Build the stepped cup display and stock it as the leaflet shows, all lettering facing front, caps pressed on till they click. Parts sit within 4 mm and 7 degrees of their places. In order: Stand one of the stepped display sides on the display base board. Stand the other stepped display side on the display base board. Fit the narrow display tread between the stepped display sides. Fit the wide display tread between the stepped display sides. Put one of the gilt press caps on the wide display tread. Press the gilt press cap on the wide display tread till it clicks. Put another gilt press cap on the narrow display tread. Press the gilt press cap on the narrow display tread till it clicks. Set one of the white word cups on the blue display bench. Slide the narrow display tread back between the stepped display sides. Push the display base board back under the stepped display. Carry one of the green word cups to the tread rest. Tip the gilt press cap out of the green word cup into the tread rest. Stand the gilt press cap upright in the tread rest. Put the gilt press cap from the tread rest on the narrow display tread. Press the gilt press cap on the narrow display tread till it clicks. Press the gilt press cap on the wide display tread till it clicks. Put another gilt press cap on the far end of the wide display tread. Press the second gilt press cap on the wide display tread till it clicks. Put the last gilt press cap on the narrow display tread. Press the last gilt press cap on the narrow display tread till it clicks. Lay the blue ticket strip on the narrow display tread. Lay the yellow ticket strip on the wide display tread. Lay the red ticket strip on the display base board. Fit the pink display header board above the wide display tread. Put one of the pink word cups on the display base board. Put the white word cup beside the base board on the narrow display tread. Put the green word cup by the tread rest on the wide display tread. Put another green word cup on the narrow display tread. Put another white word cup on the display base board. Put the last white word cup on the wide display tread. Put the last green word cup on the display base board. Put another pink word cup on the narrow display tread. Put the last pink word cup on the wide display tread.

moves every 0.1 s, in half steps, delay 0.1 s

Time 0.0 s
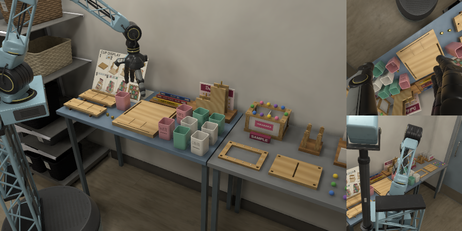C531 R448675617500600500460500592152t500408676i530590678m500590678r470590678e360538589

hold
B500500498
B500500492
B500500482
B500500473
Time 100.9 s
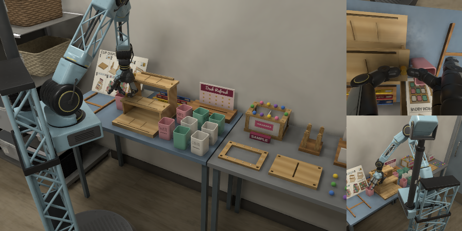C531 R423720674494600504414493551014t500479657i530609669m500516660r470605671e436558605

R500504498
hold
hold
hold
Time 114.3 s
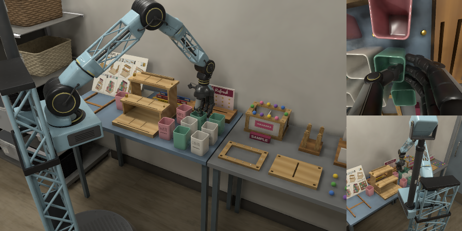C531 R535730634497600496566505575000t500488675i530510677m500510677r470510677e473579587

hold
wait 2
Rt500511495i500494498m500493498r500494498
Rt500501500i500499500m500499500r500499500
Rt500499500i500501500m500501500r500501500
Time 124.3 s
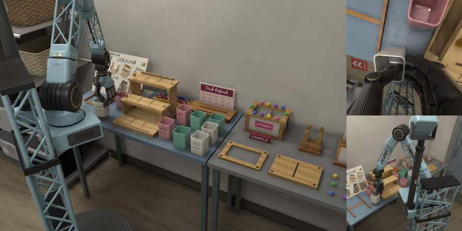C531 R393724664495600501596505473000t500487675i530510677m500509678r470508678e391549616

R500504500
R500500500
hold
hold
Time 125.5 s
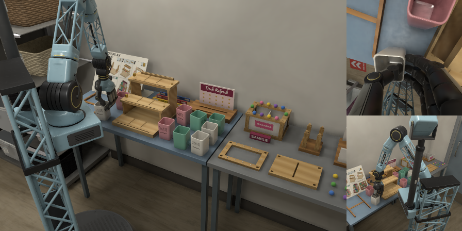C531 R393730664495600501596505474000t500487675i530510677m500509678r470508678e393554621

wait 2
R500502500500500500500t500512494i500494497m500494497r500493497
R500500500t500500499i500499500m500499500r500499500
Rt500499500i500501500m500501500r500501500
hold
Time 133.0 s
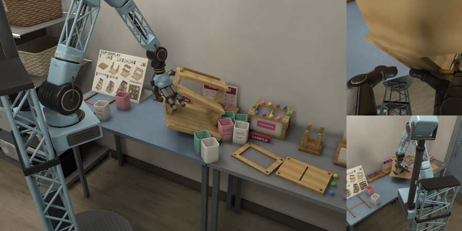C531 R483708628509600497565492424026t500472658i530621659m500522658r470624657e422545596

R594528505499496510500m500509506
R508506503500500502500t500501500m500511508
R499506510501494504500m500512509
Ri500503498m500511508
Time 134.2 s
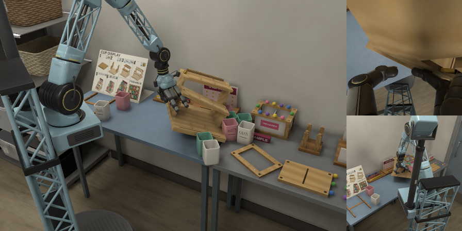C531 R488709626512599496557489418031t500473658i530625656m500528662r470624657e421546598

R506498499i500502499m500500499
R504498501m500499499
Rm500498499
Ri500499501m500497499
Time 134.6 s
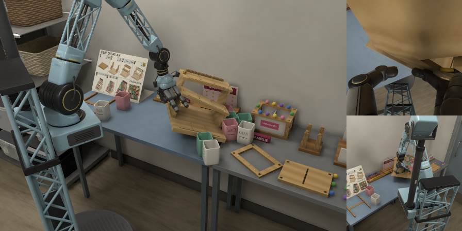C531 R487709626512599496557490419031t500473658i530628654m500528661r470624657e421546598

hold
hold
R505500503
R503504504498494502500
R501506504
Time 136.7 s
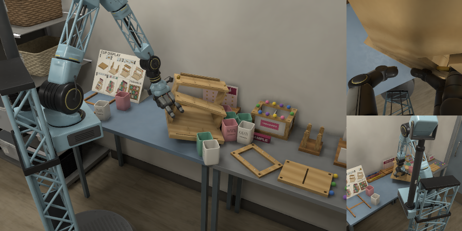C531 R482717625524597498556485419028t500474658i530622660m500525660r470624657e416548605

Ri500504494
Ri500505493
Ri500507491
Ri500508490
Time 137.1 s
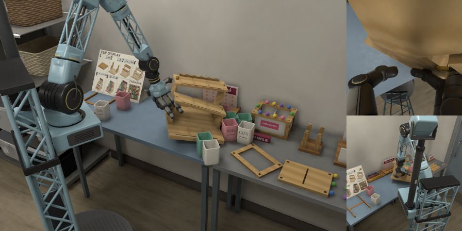C531 R482718624525597498556484419028t500474658i530621660m500525660r470624657e415549607

Ri500509489
R503500504498496502500i500510488
R500504502498496500500i500510487
R498508502498496498500i500510486
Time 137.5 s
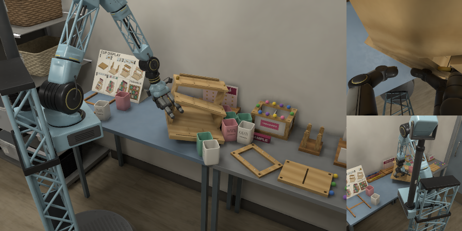C531 R482718625524597498556484419028t500474658i530626656m500525660r470624657e416549607

R498508502497496496500i500510486
R496508503499498494500i500509487
R496508501499498494500i500508488
R496510501i500507489
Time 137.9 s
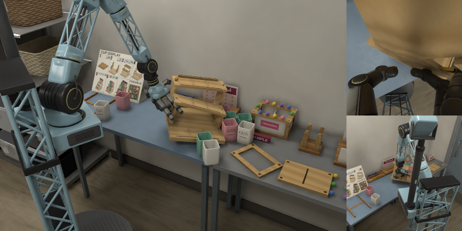C531 R481721625528596499556483419028t500474658i530631650m500525660r470624657e414551611

R496508501497498494500i500506490
R498508500497498494500i500506491
R496510501499498494500i500505491
R498510498499498494500i500505491
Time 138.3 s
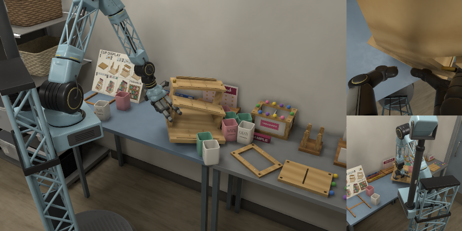C531 R480724625531595499556481419028t500474658i530632649m500525660r470624657e413553614

R496510499497498494500i500505492
R496508501497498494500i500505492
R496508499499498494500i500505492
R498508498499498494500i500505492
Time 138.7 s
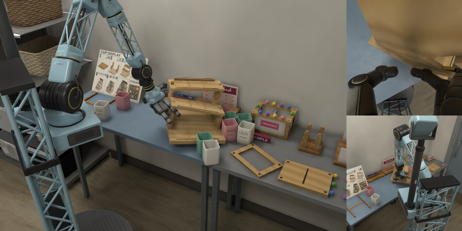C531 R478727625535594500555479419028t500474658i530632650m500525660r470624657e410556620

R498510498i500505492
R498510500499500494500i500505491
R498510498499500494500i500505491
R496510499497498494500i500506491
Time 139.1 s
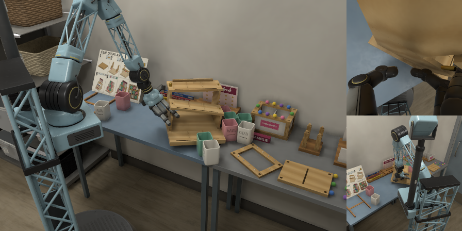C531 R478729624538592501554478419028t500474658i530631651m500525660r470624657e408559623

R498508500499498496500i500506491
Ri500506490
R502498498i500506490
Ri500506490
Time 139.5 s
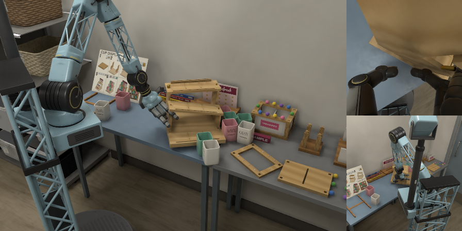C531 R477732624541591501554477419028t500474658i530631651m500525660r470624657e407562627

Ri500506490
Ri500506490
Ri500506490
R500500500498498498500i500507490
R498504498497498496500i500507490
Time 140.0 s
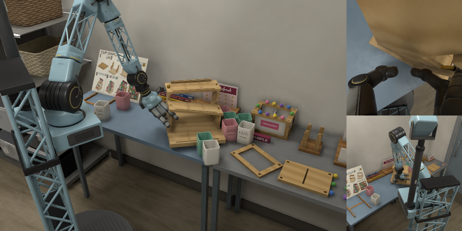C531 R477732624541591501554477419028t500474658i530631651m500525660r470624657e407562627

R496506499497500496500i500507490
R498506498497500494500i500507489
R498506498i500507489
R498508500499498496500i500507489
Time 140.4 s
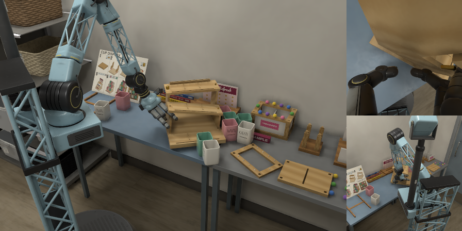C531 R476734624544590501553475419028t500474658i530631651m500525660r470624657e404566632

R498506500499498496500i500507489
R498506498499500496500i500506490e475520524
R498506500497500496500i500506490e477518523
R498506500497498496500i500506490
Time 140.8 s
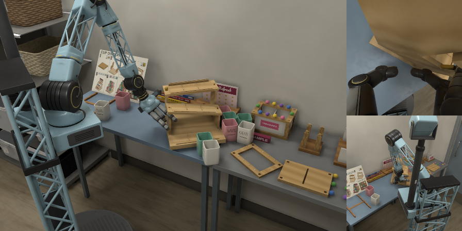C531 R476736624547588502552475418028t500474658i530631650m500525660r470624657e402568634

R500504500497498496500i500506490
R500504498497498496500i500506490
R500502500i500506490
R500500498498500498500i500506490
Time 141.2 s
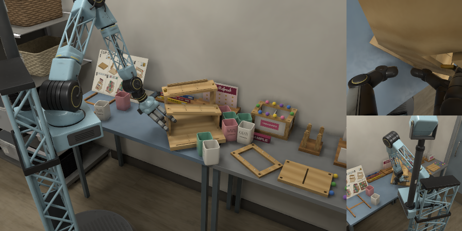C531 R475739624549587502551473419028t500474658i530631650m500525660r470624657e400572638

Ri500506491
Ri500506491
Ri500506491
Ri500506491
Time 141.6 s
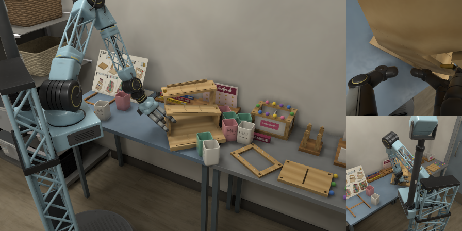C531 R475739624550587502551473418028t500474658i530631650m500525660r470624657e399573639

R500496500i500506491
R498496500i500506491
R496496501i500506491
R494496499i500506491
R492496499i500506491
R492496499i500505491
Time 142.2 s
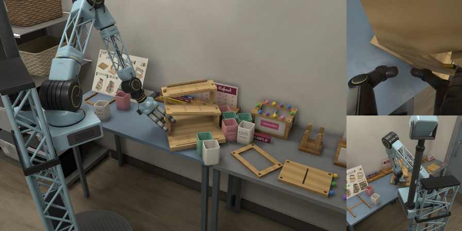C531 R475739624550587502551472418028t500474658i530631650m500525660r470624657e399573639

R490496499i500505491
R490498499i500505491
R488498500i500505491
R488498500i500505492
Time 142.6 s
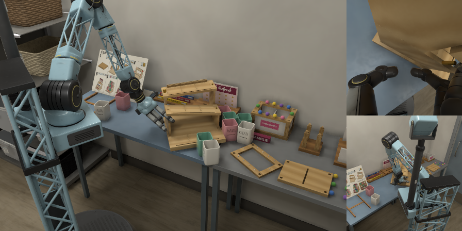C531 R472738624550587502551472419028t500474658i530632650m500525660r470624657e396572639

R488498500i500505492
R488500500i500505492
R488500502i500504492
R488500502i500504493
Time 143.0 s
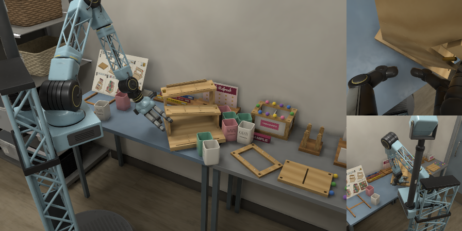C531 R470738624550587501551472419028t500474658i530632649m500525660r470624657e394572640

R490498499i500504493
R492498499i500504493
Ri500504493
R498500500i500504493
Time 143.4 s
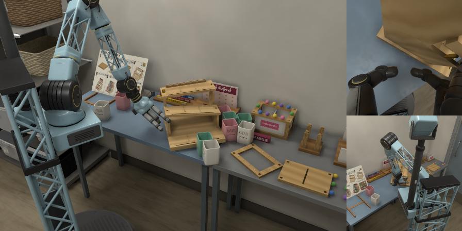C531 R468738624550587501551472419028t500474658i530632650m500525660r470624657e392572640

Ri500504493
Ri500504493
Ri500504493
Ri500504493
Ri500504493
R498498498i500504493
Ri500504493
Ri500504493
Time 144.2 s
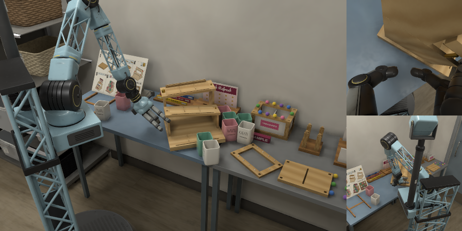C531 R467738624550587501551472419028t500474658i530631650m500525660r470624657e392572640

Ri500504493
Ri500504493
Ri500504493
R498498500i500504493
R496498501i500504493
R494498501i500504492
R492500501i500505492
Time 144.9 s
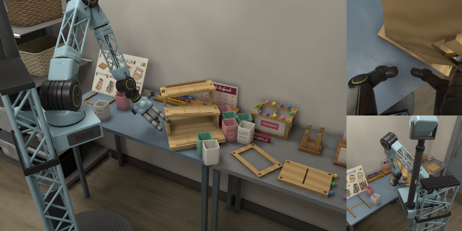C531 R467738624550587501551472419028t500474658i530630651m500525660r470624657e391572640

R490500501i500505492
R488500502i500505492
R490498501i500505492
R490498499i500505492
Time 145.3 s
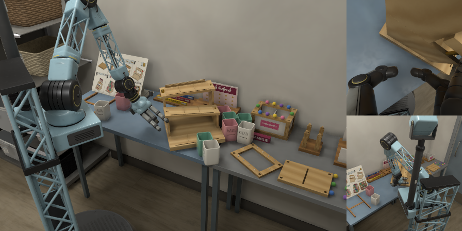C531 R465738625550587501551472419028t500474658i530631651m500525660r470624657e389572640

R490500499i500505492
R490500501i500505492
R490500501i500505491
R490498501i500505491
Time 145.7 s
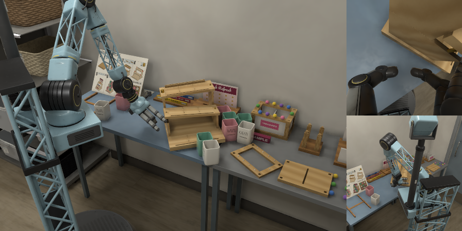C531 R463738625550587501551472419028t500474658i530631651m500525660r470624657e387572640

R488498502i500505491
R486498502i500505491
R484500502i500505492
R484500502i500504494
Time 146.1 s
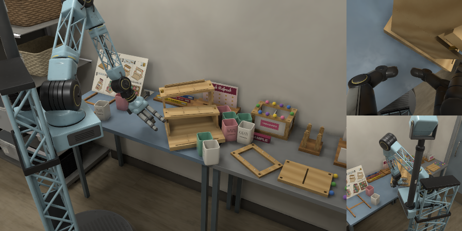C531 R460738625550587502551472419028t500474658i530632650m500525660r470624657e384572640

R482500502i500496504
R482500500i500494506
R484500500i500495505
R488500502
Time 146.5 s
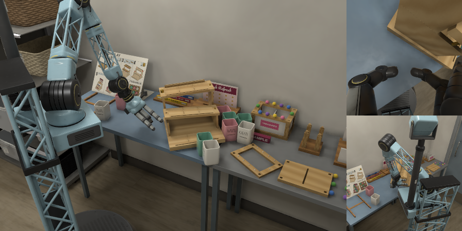C531 R456738626550587501551472419028t500474658i530625657m500525660r470624657e380572640

R492500501i500501499
R496500499i500503497
R498500498
hold
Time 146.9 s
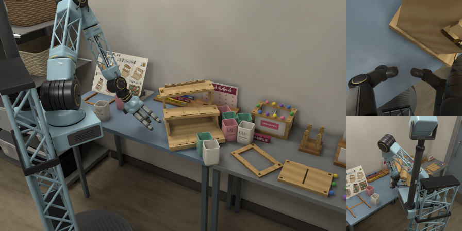C531 R455738626550587501551472419028t500474658i530622659m500525660r470624657e379572640

hold
R498498502
R488488514
R475476524
R468468531
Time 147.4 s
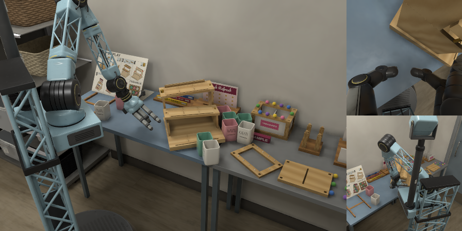C531 R454737627550587501551472419028t500474658i530622659m500525660r470624657e377571640

R470466530
R476466528501498504500
R479460523499494510500
R485450520498490516500
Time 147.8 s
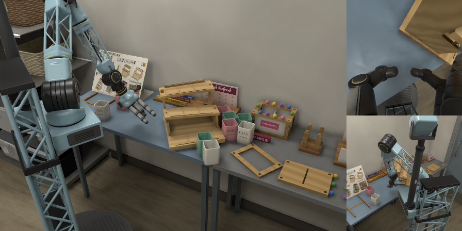C531 R447731633549587502552473419028t500474658i530622659m500525660r470624657e365566634

R485440522497486521500
R483438523497486523500
R487444520497488523500
R488450518497488521500e552446424
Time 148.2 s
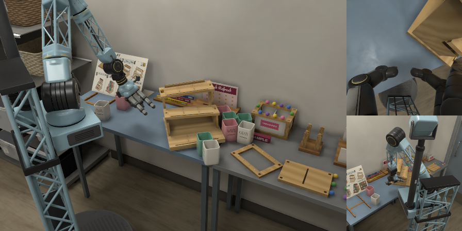C531 R443718638535594504563480425028t500474658i530622659m500525660r470624657e373548615

R490452516497488519500e551454428
R492452515497490519500
R492454515497490519500
R494454515497490519500
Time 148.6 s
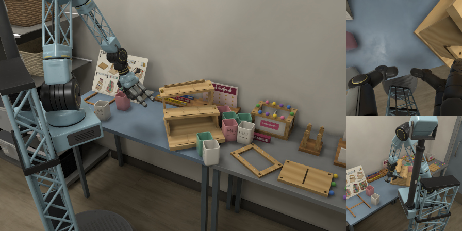C531 R441709641523597504571486431028t500474658i530622659m500525660r470624657e380541604

R494454513497490519500
R494448513497488519500
R496432515493482523500
R500412516493476523500
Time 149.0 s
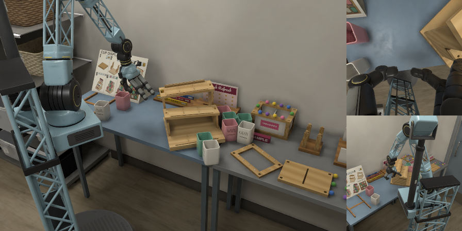C531 R439699644511599503577494437028t500474658i530622659m500525660r470624657e387536593

R510400511494468515500
R518396501497462506500
R533400491498462502500
R550408483500462500500
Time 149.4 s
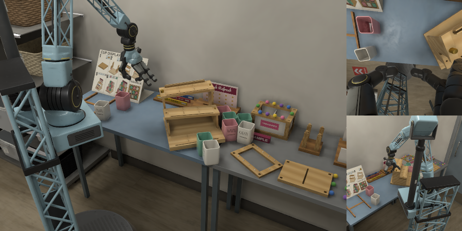C531 R440679646500600500590500456028t500474658i530622659m500525660r470624657e389530579

R567424475500462500500
R575440469498462500500
R571462472498464500500
R565480473498462500500
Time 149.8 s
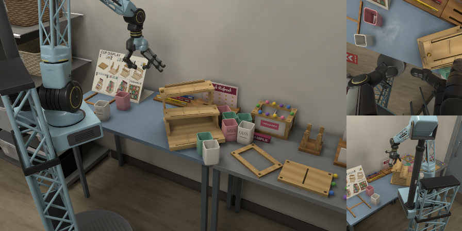C531 R452662641500600501598500482028t500474658i530622659m500525660r470624657e390528569

R565490471498462500500
R572494468500462500500
R584498462500462500500
R591502457500462498500
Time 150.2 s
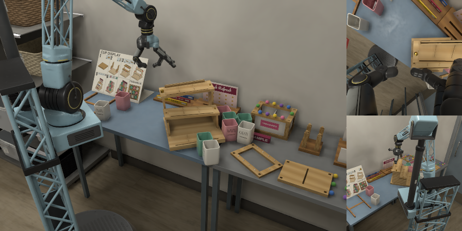C531 R469659634499600501599501514028t500474658i530622659m500525660r470624657e396529571

R593504457500462498500
R593504457500462498500
R593502457500462498500
R593502457500460500500
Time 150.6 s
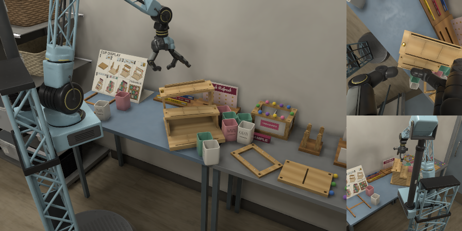C531 R486659626500600501593500538028t500474658i530622659m500525660r470624657e403531573

R593504457500460500500
R593504457500462498500
R593504457500462498500
R591502457500462498500
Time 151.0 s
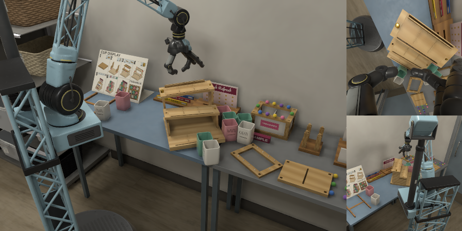C531 R508660616499600501576500565028t500474658i530622659m500525660r470624657e417536577

R593504457500462498500
R587504460500466498500
R568502466500474500500e545522506
R551502475500482500500
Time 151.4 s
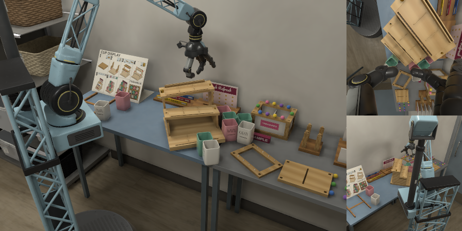C531 R525661609500600500558500582028t500474658i530622659m500525660r470624657e427540578

R539500478
R532500481500498498500
R522500485
R513500492
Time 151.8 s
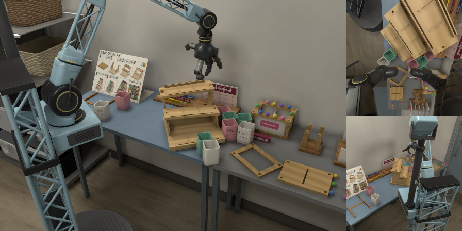C531 R534661604499600500551500586028t500474658i530622659m500525660r470624657e433543578

hold
hold
hold
hold
hold
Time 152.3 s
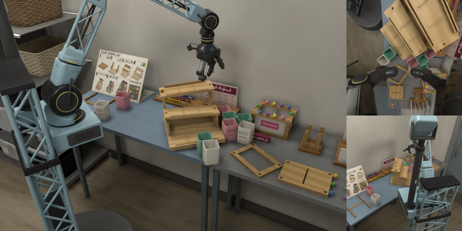C531 R536661603500600500551500586028t500474658i530622659m500525660r470624657e434543578

Rt500496504i500501499m500504504r500498502
Rt500480516i500492506m500520515r500489509
Rt500455521i500485511m500544520r500477516
Rt500445515i500478514m500557513r500472518
Rt500455505i500484509m500540504r500476513
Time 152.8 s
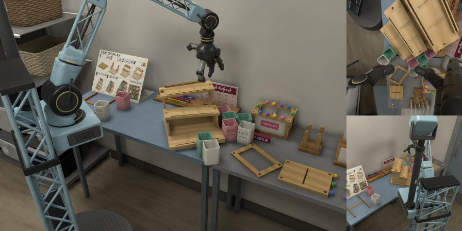C531 R536661603500600500551500586065t500456673i530612667m500545675r470615665e434543578

Rt500472497
Rt500486496i500500499m500510498
Ri500504497
Rt500498499i500506497m500506498r500504498
